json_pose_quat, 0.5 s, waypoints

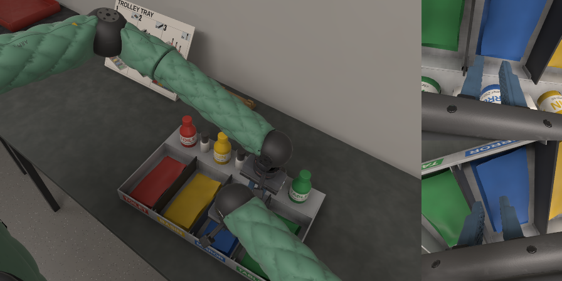R 540 -260 111, 17 13 -98, -9 99 12, 22. L 678 -248 111, -1 12 -99, -9 99 12, 22. Base. Camera 186 -473 922, 52 41 -75, 62 -79 0
{"right": {"position": [0.540, -0.260, 0.111], "rotation": [0.087, -0.041, 0.993, 0.064], "gripper": 0.022}, "left": {"position": [0.678, -0.248, 0.111], "rotation": [0.004, 0.047, -0.997, -0.059], "gripper": 0.022}, "base": [0.000, 0.000, 0.000]}

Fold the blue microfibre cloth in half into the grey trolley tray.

{"right": {"position": [0.539, -0.259, 0.139], "rotation": [0.086, -0.042, 0.994, 0.049]}, "left": {"position": [0.679, -0.247, 0.138], "rotation": [0.005, 0.047, -0.998, -0.044]}}
